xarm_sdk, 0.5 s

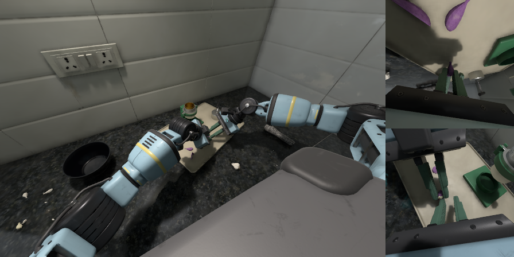R 517 -316 43, 29 63 -72, 94 -5 34, 20. L 501 -288 45, 17 -66 -73, 95 -9 30, 14. Base. Head -27 45. Camera 168 -37 514, 63 -32 -71, -46 -89 0
right.set_servo_cartesian([517.1, -316.2, 42.6, 154.9, -37.1, 103.0])
right.set_gripper_position(154)
left.set_servo_cartesian([500.6, -288.0, 44.8, 157.4, 37.7, 70.3])
left.set_gripper_position(107)
base.move(0.0, 0.0, 0.0)
head.move(-27.1, 45.0)

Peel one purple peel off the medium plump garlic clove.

right.set_servo_cartesian([512.0, -321.8, 49.6, 155.4, -37.5, 103.2])
right.set_gripper_position(156)
left.set_servo_cartesian([500.8, -289.3, 46.9, 156.9, 38.3, 69.9])
left.set_gripper_position(3)
